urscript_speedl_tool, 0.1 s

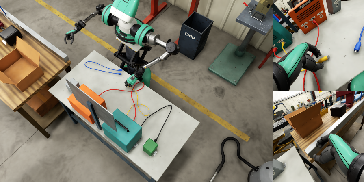R -674 1742 1516, -14 57 -81, -99 0 16, 32, tips 15 23 125, 24 70 125, 6 71 125, -10 40 66, -21 39 60. L -91 1893 1147, -17 98 13, 75 4 66, 27, tips 15 -26 125, 23 -67 125, 7 -68 125, -10 -40 66, -22 -39 59. Base. Camera 1936, -1 87 49, 100 1 0

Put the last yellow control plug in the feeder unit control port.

speedl(in_tool([0.000, 0.000, 0.000, 0.00, 0.00, 0.00]), a=5) # right
rq_move(170) # right
set_thumb([0.000, 0.000, 0.000]) # right
set_index([0.000, 0.000, 0.000]) # right
set_middle([0.000, 0.000, 0.000]) # right
set_ring([0.000, 0.000, 0.000]) # right
set_little([0.000, 0.000, 0.000]) # right
speedl(in_tool([-0.006, -0.001, 0.076, 0.00, 0.00, 0.00]), a=5) # left
rq_move(183) # left
set_thumb([0.000, 0.000, 0.000]) # left
set_index([0.000, 0.000, 0.000]) # left
set_middle([0.000, 0.000, 0.000]) # left
set_ring([0.000, 0.000, 0.000]) # left
set_little([0.000, 0.000, 0.000]) # left
set_base([0.000, 0.000, 0.00])
